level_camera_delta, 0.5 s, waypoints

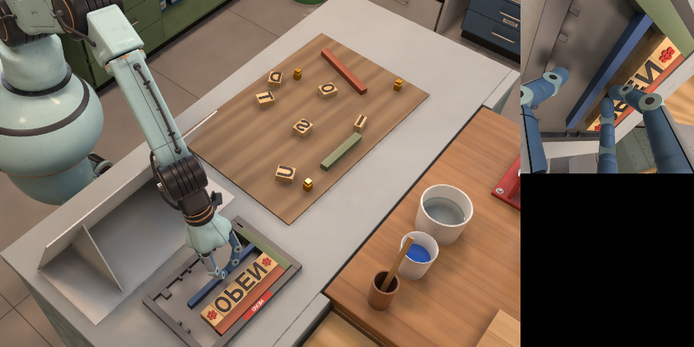R -67 1072 587, 27 93 -24, 73 -36 -58, 36, tips 0 -58 147, 9 5 147, -9 5 146. Base. Camera 1116, 1 79 62, 100 -1 0

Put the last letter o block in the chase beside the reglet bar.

R528497472495501495499t500499501i500500500m501500499 B501500500
